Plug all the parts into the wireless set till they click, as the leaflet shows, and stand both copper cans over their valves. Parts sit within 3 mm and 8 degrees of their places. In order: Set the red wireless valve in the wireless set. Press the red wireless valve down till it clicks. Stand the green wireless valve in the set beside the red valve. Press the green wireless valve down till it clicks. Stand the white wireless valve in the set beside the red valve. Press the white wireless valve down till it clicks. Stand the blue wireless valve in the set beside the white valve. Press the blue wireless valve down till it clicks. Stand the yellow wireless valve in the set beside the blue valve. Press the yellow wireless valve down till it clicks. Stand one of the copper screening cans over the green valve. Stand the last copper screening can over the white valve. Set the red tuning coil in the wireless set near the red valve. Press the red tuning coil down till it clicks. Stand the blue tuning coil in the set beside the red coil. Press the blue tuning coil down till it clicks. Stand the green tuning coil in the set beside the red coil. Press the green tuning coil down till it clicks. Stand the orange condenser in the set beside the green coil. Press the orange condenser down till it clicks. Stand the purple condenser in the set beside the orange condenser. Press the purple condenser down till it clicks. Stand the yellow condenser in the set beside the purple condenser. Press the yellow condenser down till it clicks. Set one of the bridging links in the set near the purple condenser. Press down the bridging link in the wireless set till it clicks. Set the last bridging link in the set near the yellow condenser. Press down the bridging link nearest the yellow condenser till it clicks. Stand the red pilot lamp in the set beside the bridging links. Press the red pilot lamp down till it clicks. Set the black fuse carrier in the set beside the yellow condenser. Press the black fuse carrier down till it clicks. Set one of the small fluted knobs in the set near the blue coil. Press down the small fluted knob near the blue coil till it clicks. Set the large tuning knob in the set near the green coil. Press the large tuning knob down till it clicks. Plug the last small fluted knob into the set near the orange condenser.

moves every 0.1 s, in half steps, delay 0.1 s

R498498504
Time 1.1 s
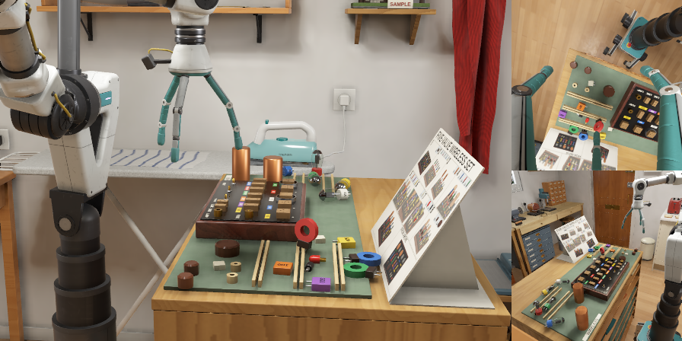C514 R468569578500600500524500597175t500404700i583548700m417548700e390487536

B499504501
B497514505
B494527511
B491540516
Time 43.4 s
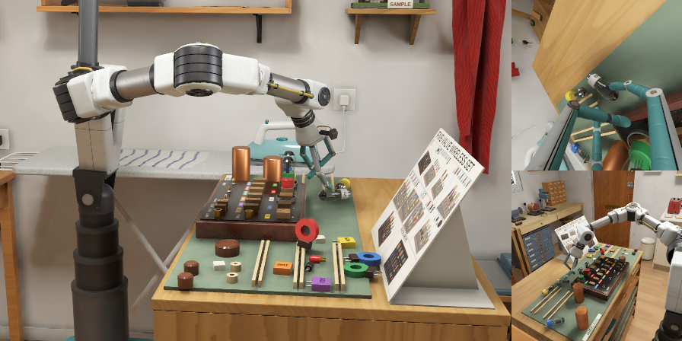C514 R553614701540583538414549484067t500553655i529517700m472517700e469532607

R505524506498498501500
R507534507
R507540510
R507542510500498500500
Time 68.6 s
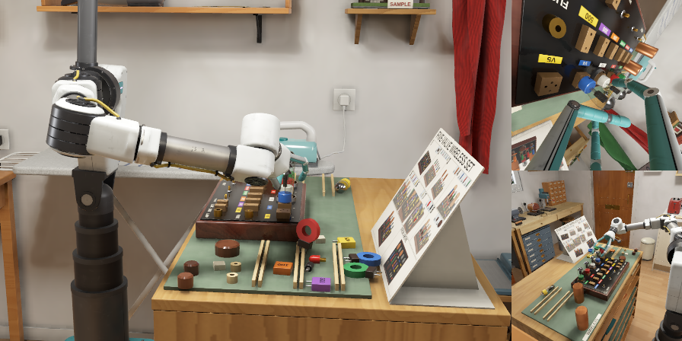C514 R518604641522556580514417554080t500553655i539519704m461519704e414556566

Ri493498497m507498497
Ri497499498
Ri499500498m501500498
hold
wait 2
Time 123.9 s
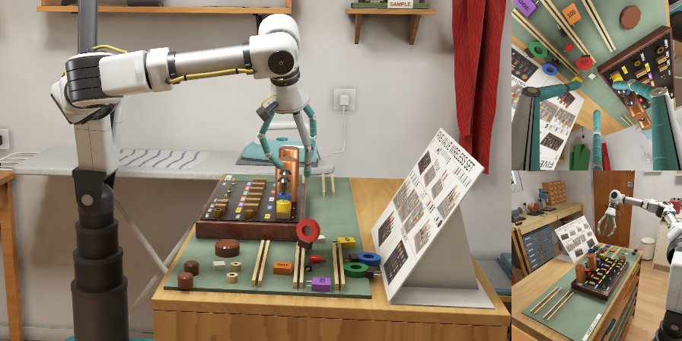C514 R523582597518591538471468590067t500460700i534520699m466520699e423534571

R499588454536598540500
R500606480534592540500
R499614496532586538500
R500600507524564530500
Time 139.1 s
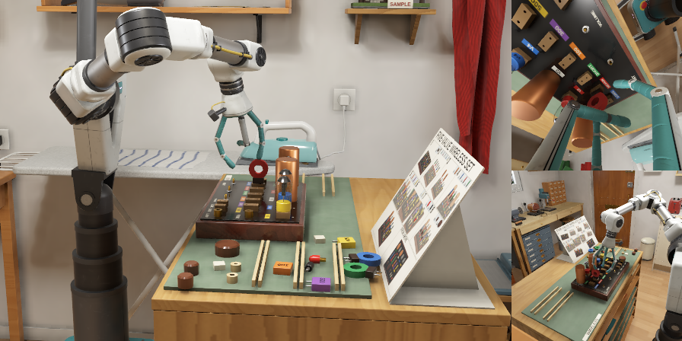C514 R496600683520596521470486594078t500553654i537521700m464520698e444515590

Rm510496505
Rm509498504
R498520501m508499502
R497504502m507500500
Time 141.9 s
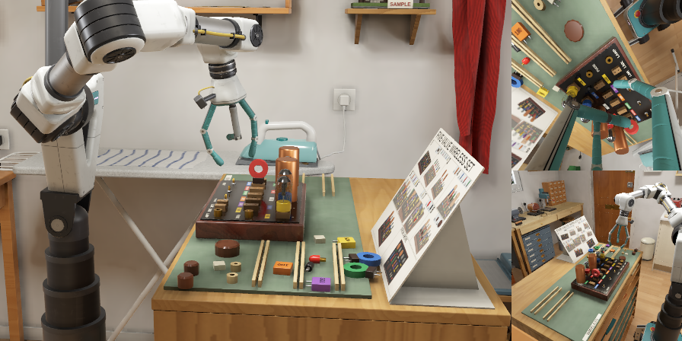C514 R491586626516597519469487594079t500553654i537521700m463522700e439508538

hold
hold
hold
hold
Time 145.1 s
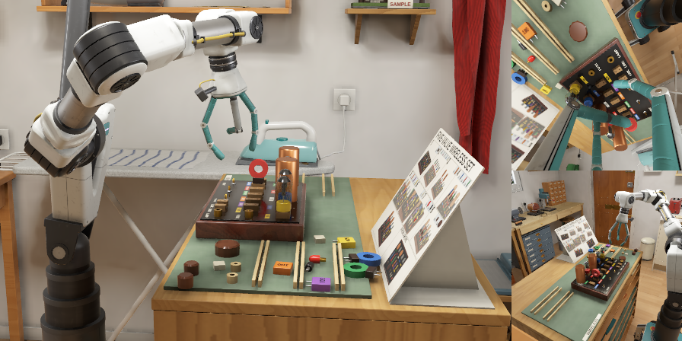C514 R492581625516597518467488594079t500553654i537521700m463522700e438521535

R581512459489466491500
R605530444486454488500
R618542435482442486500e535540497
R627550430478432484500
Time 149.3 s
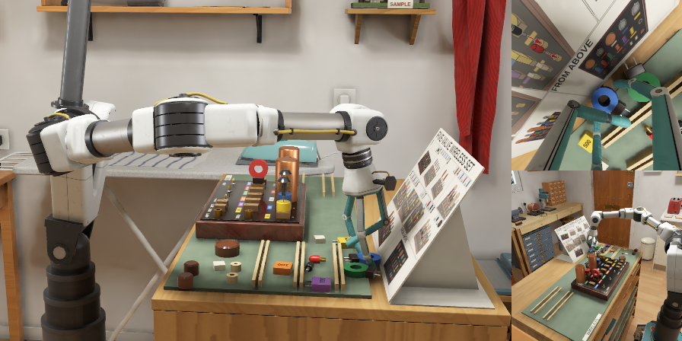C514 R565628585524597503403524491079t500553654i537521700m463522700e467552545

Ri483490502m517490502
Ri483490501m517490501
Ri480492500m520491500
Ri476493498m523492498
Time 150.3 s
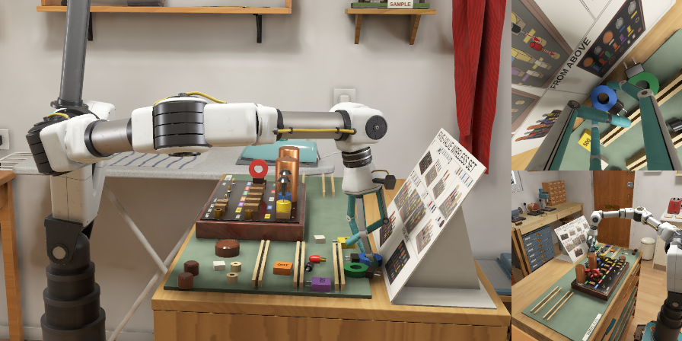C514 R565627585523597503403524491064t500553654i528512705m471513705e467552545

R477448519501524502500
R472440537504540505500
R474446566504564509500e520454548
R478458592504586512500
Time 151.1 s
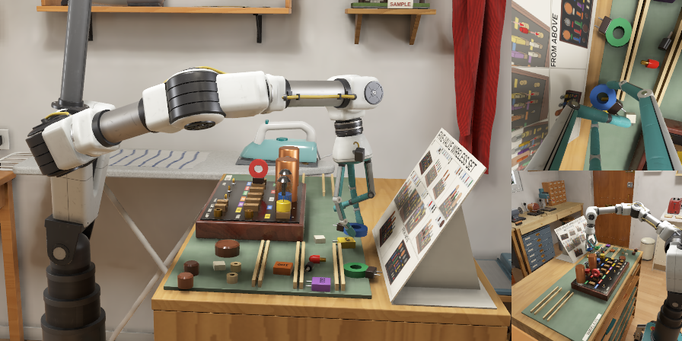C514 R558616602515599493416516551064t500553654i528512705m471511705e472540559

R471492637493622500500
R469500635490612497500
R474512618492590496500
R478524590492566496500
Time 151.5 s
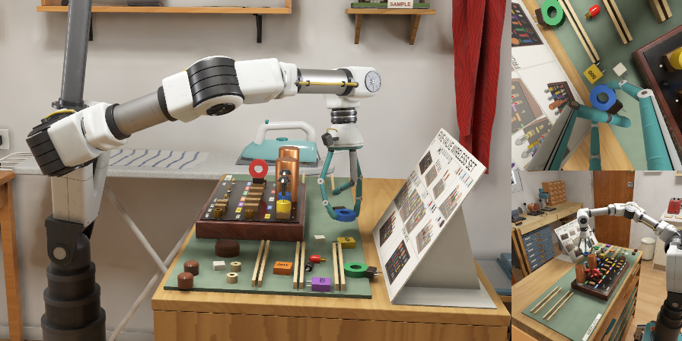C514 R553614623505598483466518592064t500553654i528512705m471511705e480537580

R486538552496540498500
R492544526499522498500
R495534511
hold
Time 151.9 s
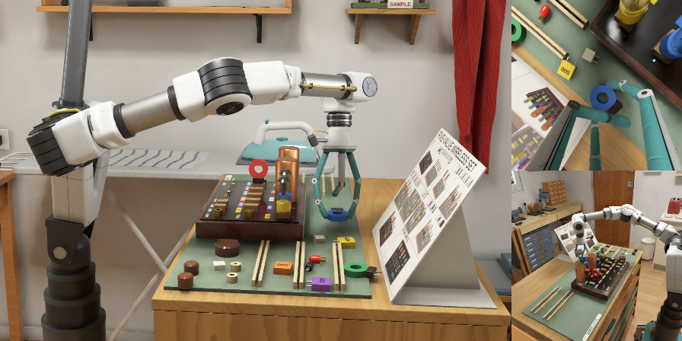C514 R551620634500598479495521598064t500553654i528512705m471511705e483540591

R497506502
hold
hold
hold
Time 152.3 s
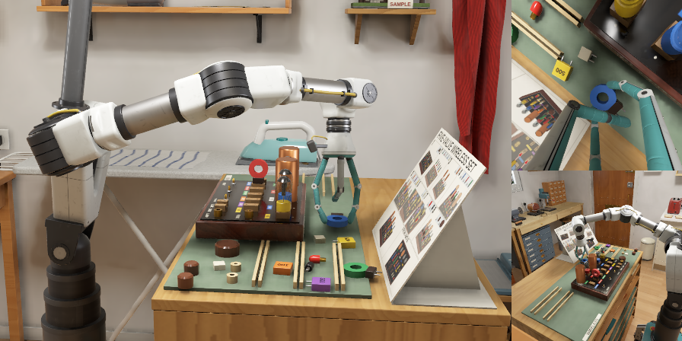C514 R551622634501598479496521598064t500553654i528512705m471511705e483541591

R497500502
R498504504
R498508504503496500500
R500512503
R500514503504494502500
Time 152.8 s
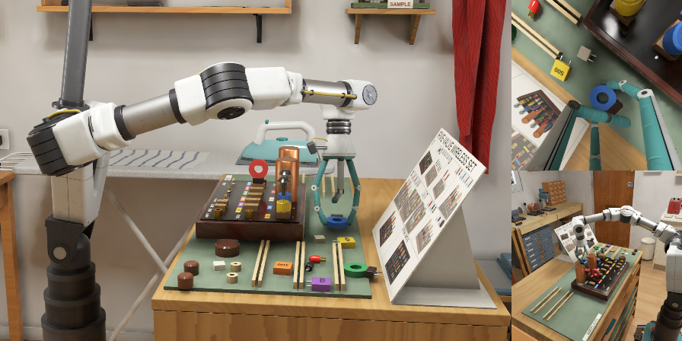C514 R551624634500598480495520598064t500553654i528512705m471511705e484541590

R500514503
R498512504503496500500
R497510502
hold
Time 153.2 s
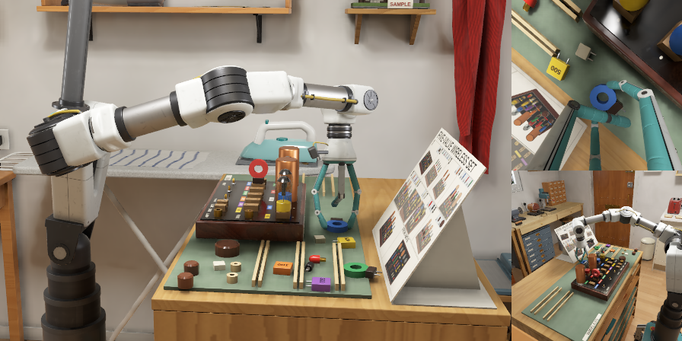C514 R551626635500598481493519598064t500553654i528512705m471511705e484543590

hold
hold
hold
Ri513508500m487508500
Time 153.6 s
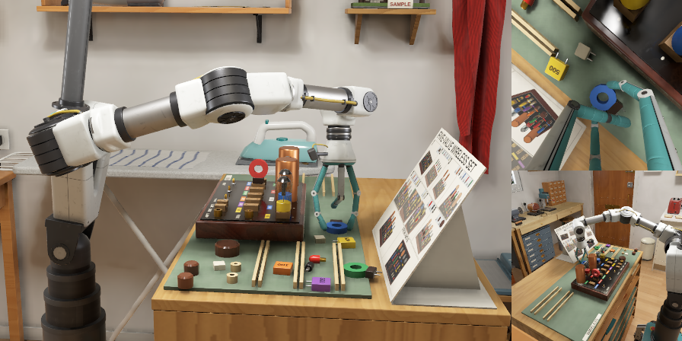C514 R551627635500598482492518598064t500553654i528512705m471511705e484543589

Ri520512499m480512499
Ri523513499m477513499
Ri510505499m486508498
Ri494497500m498502499
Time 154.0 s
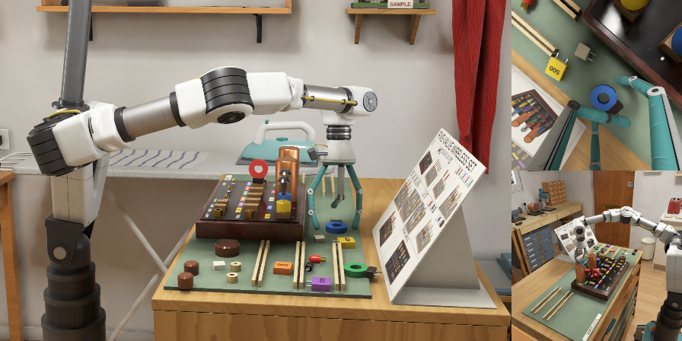C514 R551627635500598482492518598094t500553654i548524704m452523704e484543589

Ri489494500m510495499
Ri491497498m512495499
Ri495500497m510498498
Ri498502497m505501498
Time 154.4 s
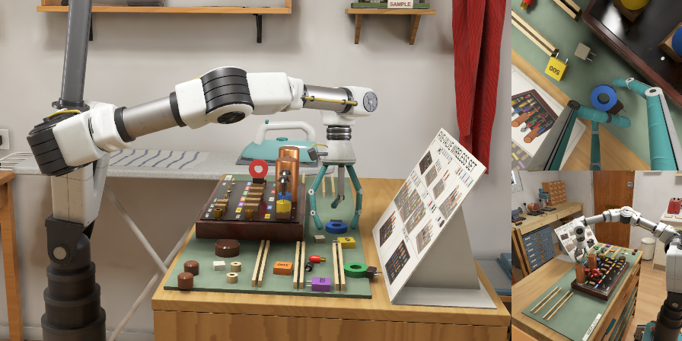C514 R551627635500598482492518598080t500553654i538519703m460520703e484543589

Ri500502498m502501498
Ri500501498
hold
Rm500501499
hold
R500490503500502500500
R500478503506504501500
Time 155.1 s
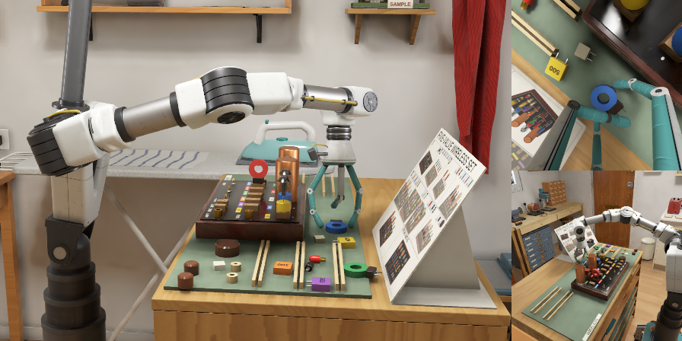C514 R551627635500598482492518598078t500553654i536521700m464521700e484543589

R500464500515514504500
R499458496529528506500
R501458492543542511500
R502458489554554517500e493532426
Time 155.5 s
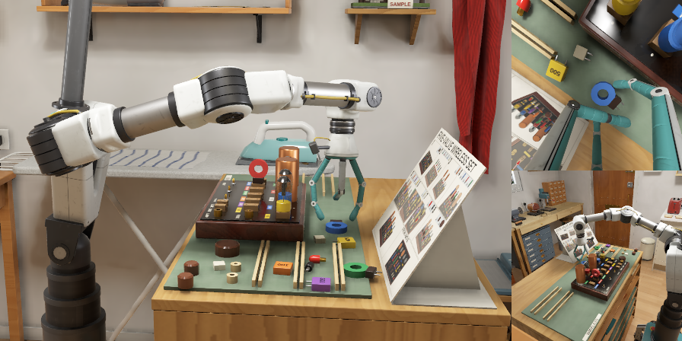C514 R551622635497600491502509600079t500553654i536521700m464521699e483543586

R505458486559560524500
R504458485564564530500
R504462485560560536500
R506464484556554536500
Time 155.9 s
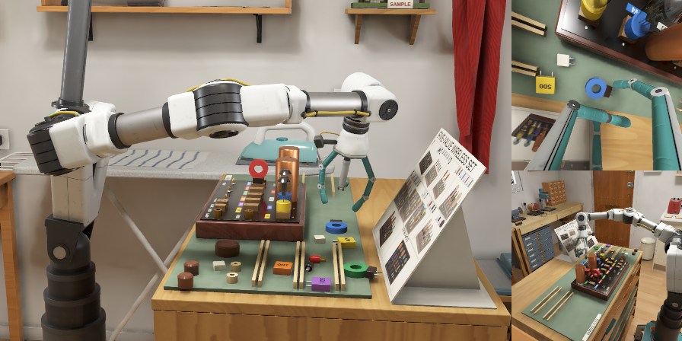C514 R551615635487595527535479591079t500553654i536521699m464521699e482548574

R503474488547546535500
R501488494539538534500
R497508502530528528500
R495524511521518519500
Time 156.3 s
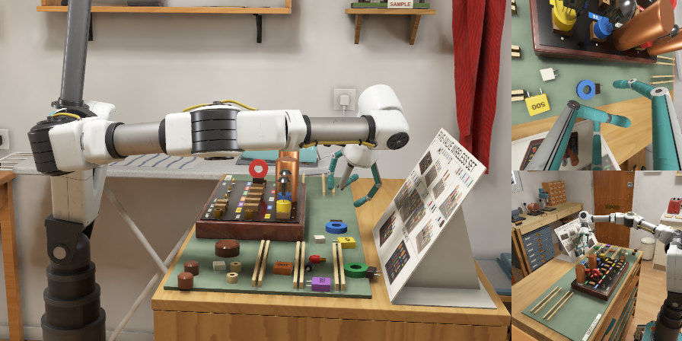C514 R551611635480581555561467572079t500553654i536521699m464521699e481558565

R494528512513510511500
hold
hold
R498502504500502500500
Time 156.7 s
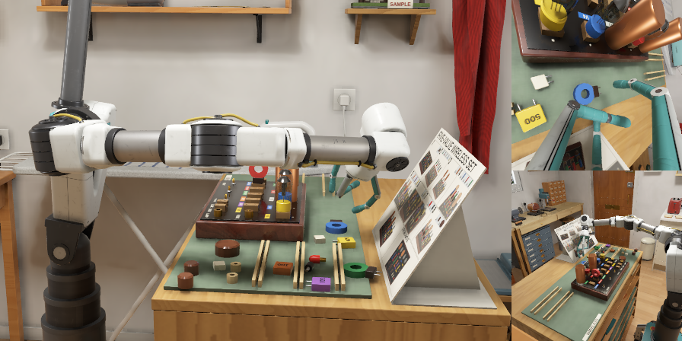C514 R551615637478576562568466565079t500553654i536521699m464521699e481564563

R497500502
hold
hold
Rt500491511i508505500m492504500
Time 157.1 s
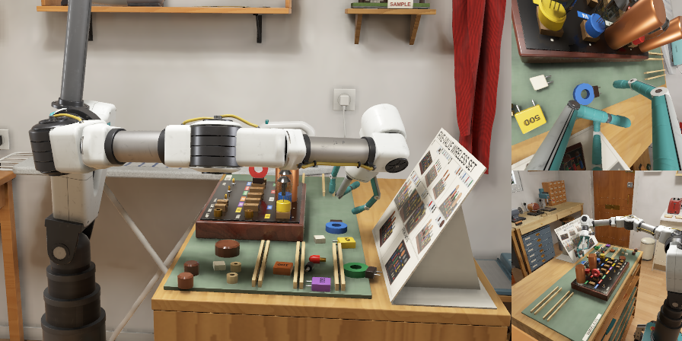C514 R551615637479576562568466565079t500553654i536521699m464521699e481564563

Rt500477523
Rt500477523
Rt500474520
Rt500472518
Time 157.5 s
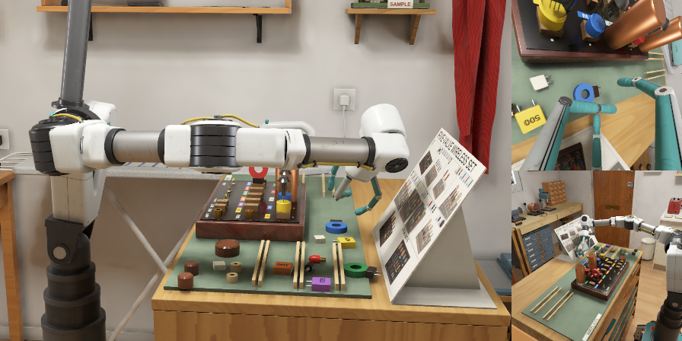C514 R551615637479576562568466565075t500531678i544525699m456525699e481564563

Rt500470516
Rt500469513
Rt500469510
Rt500471506
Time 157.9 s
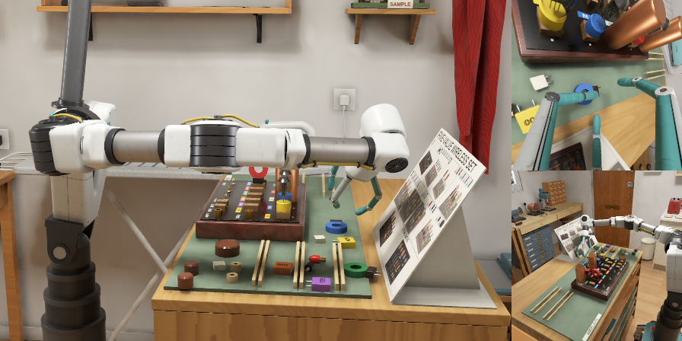C514 R551615637479576562568466565060t500492698i544525699m456525699e481564563

Rt500474503
Rt500477500
Rt500478499
Rt500479497
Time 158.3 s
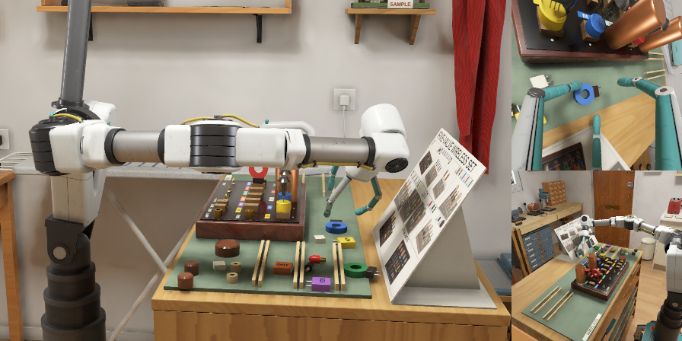C514 R551615637479576562568466565083t500458702i544525699m456525699e481564563

Rt500483497
Rt500511498i478487500m507496500
Ri474485497
Rt500515500i471483494
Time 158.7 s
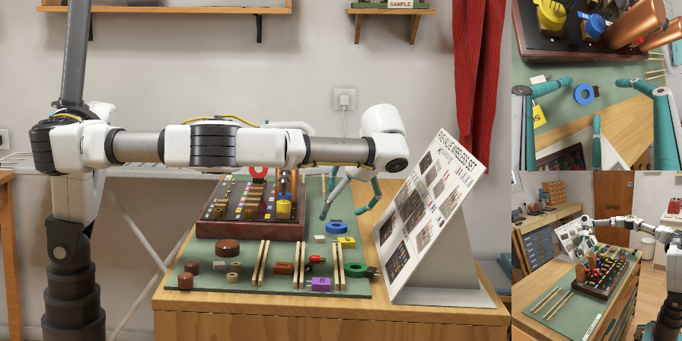C514 R551615637479576562568466565078t500449700i534519700m459523699e481564563

Ri472484491
Ri473485488
Ri474485486
Ri476486484
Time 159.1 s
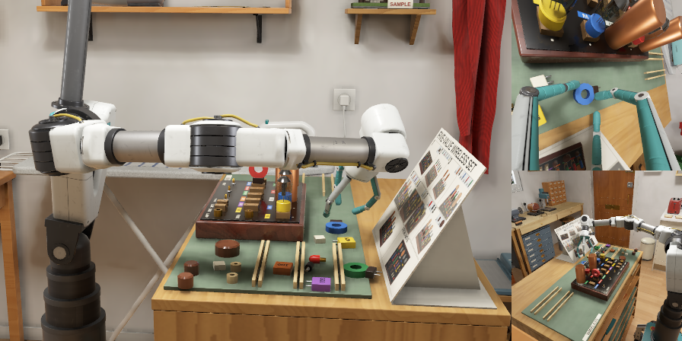C514 R551615637479576562568466565046t500457700i497499688m463521699e481564563

Ri478487482
Ri479488480
Ri485491482
Ri490494485
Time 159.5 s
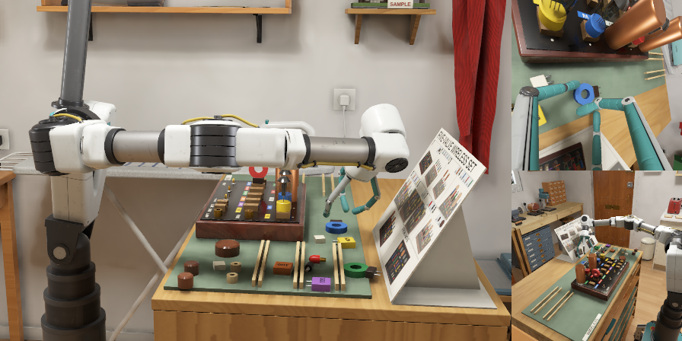C514 R551615637479576562568466565068t500457700i469482665m463521699e481564563

Ri495497487
Ri497499489
Ri499499489
Ri499499489
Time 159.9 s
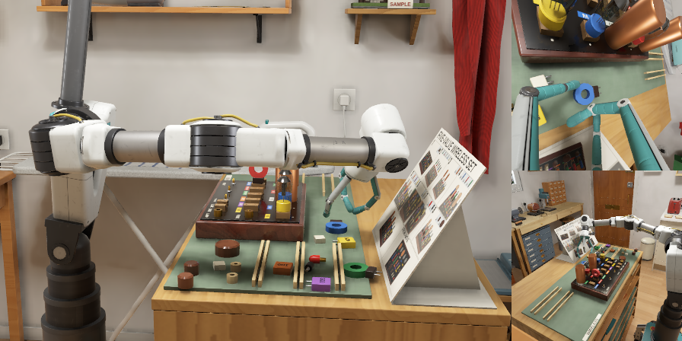C514 R551615637479576562568466565073t500457700i462478648m463521699e481564563

R496504505i500500489
R496512508500498500500i500500489
R494524512i500500489
R493532515i501500489
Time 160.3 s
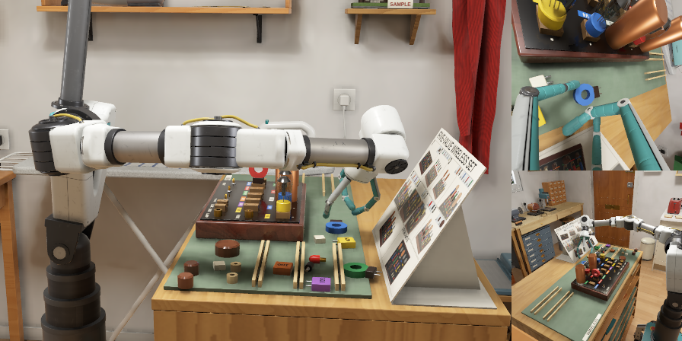C514 R551616637478576562568466565074t500457700i461477633m463521699e481565563

R492538516i501501491
R492540516
R493534515
R494526512i500500499
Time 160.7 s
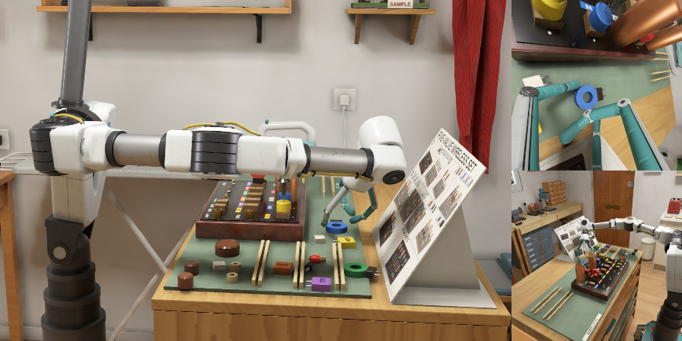C514 R550623639478576562568466565073t500457700i462478623m463521699e481568563

R494516509
hold
hold
hold
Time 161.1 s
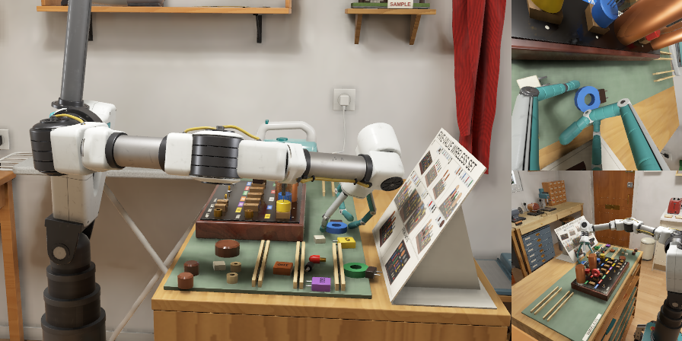C514 R549626640478576562568466565073t500457700i462478622m463521699e481569563

hold
Rt500520501m520489500
Rt500517502m517490502
Rt500518501m517490501
Rt500520500m516487500
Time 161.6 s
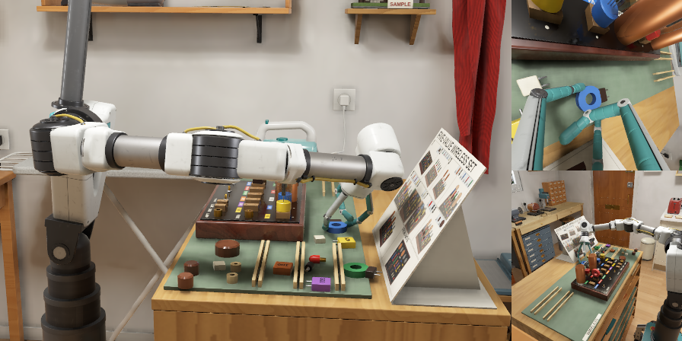C514 R549626640478576562568466565059t500469702i462478622m473519702e481569563

Rt500522498m518482498
Rt500519498m517479497
Rt500515497m518476495
hold
hold
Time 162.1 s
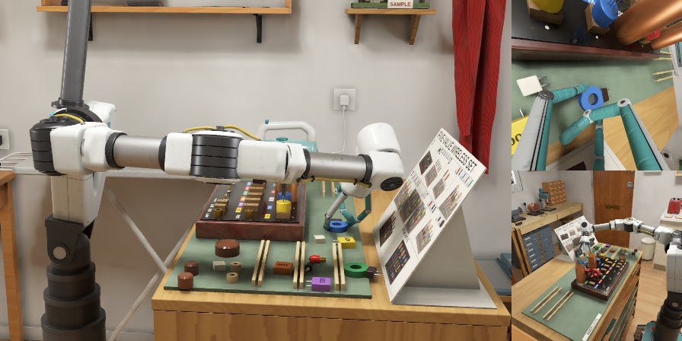C514 R549626640478576562568466565056t500474704i462478622m474522705e481569563

R498478501502496499500
R498456501503494493500
R496420501508482480500
R490390497513470463500
R491362494518454443500
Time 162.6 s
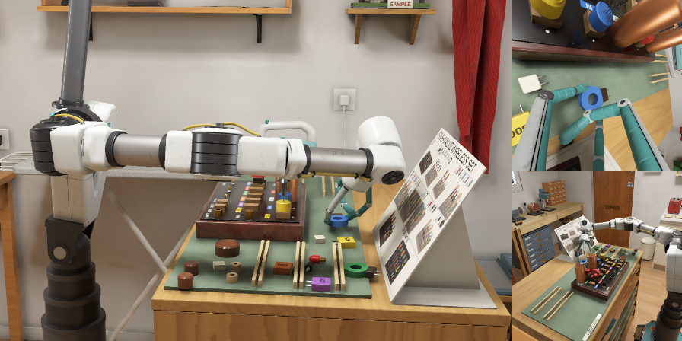C514 R549620640479575562564463567056t500474704i462478622m474522705e481567562

R489346495520442429500
R484350502520436422500
R474364516519434420500
R458388538516434417500e470468462
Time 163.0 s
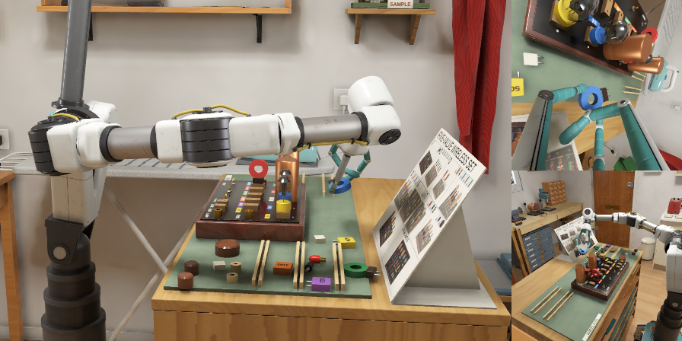C514 R549597640487575565526439575056t500474704i462478622m474522705e477559557

R440408563514432413500
R423434585512430407500
R415452601510428404500
R412472608506428402500
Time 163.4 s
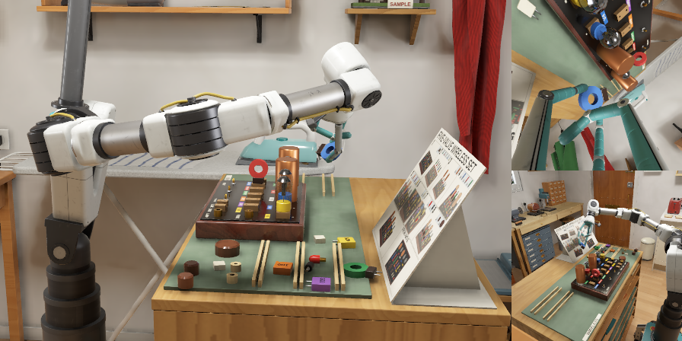C514 R542582648498573568466435569056t500474704i462478622m474522705e472554551

R410484612502428400500
R407490614499430400500
R405496618495430397500
R403500622491432398500
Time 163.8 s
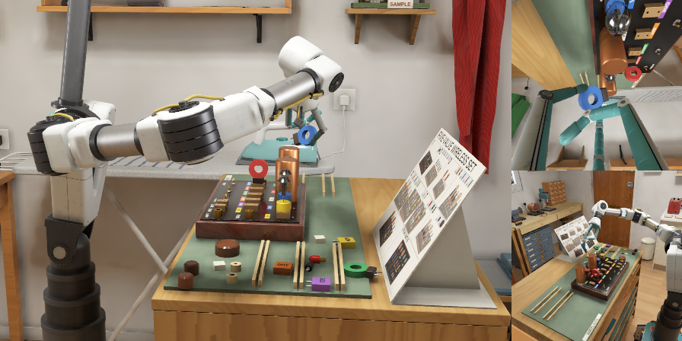C514 R529578665510570571415469543056t500474704i462478622m474522705e470555547

R401506626488432398500e514484527
R403512622487438406500e517478534
R410522612485446415500
R429538586486456429500
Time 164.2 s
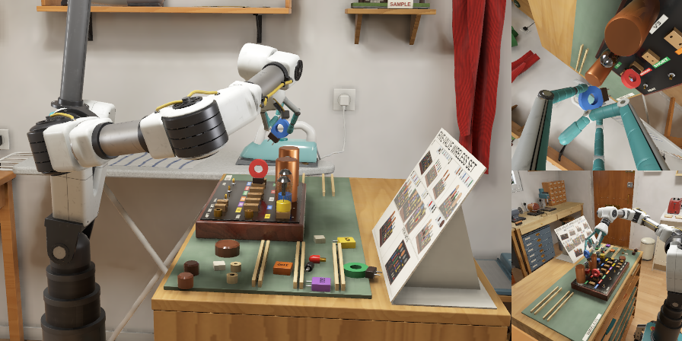C514 R514579685522565572403524508056t500474704i462478622m474522705e472553551

R452556559488464442500
R472578533487468448500
R484596516488472452500
R491592509490480463500
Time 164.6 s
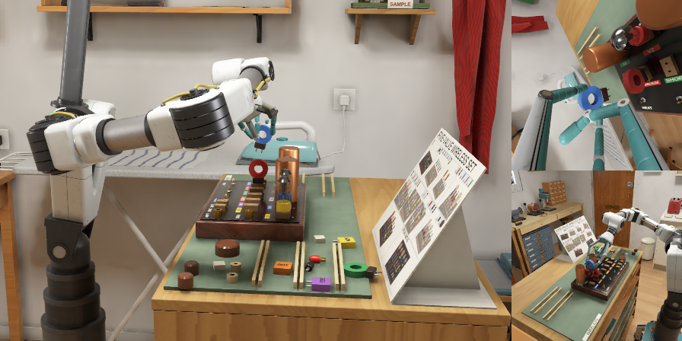C514 R506587697529562573420557484056t500474704i462478622m474522705e475551557

R495578504494488477500
R497548502e502520496
hold
hold
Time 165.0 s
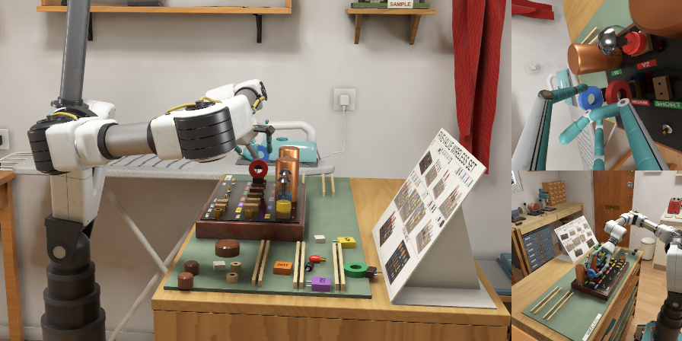C514 R505600697533560573432569474056t500474704i462478622m474522705e476557556

hold
hold
R498500504
R498504504503500500500
R498508504504500502500
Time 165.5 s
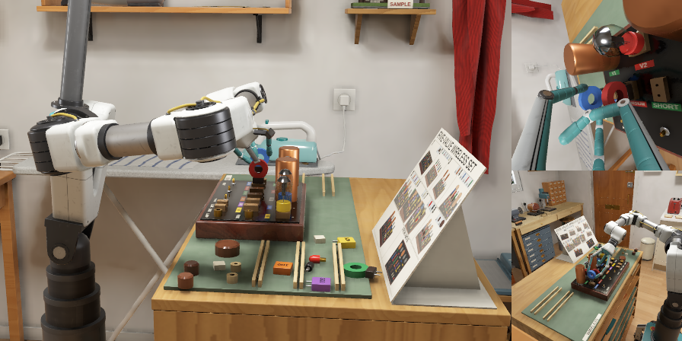C514 R505601697533560573432569474056t500474704i462478622m474522705e476556556

R498508504
R500508503
R498508504
R497508502
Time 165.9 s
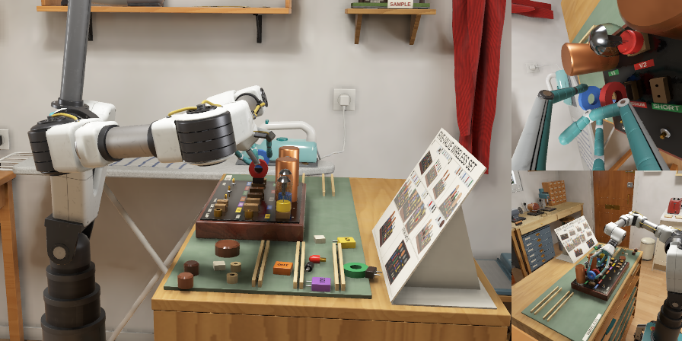C514 R505602698532559574431569475056t500474704i462478622m474522705e476558556

R497508502
R497508502
R497510502
R500510503
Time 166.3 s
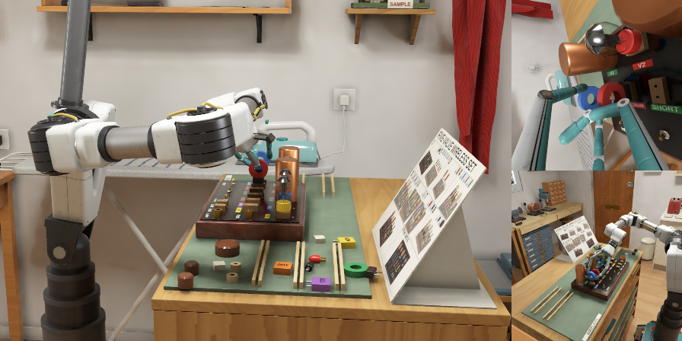C514 R505604698532559574431569476057t500473704i462478622m474521705e476559556

R500498503
hold
hold
hold
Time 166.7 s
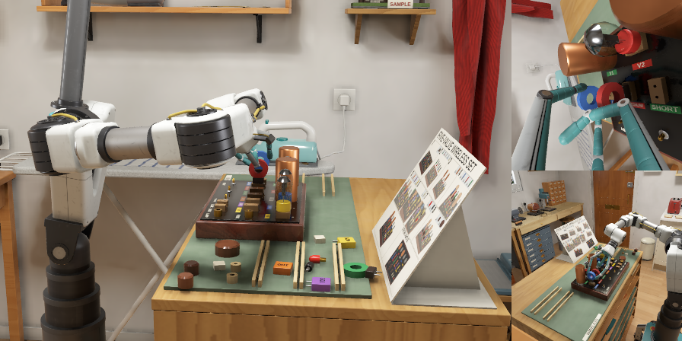C514 R505604698532559574431569476057t500472704i462478622m473520705e476559556

hold
hold
R498496501
R498492501
R498490501
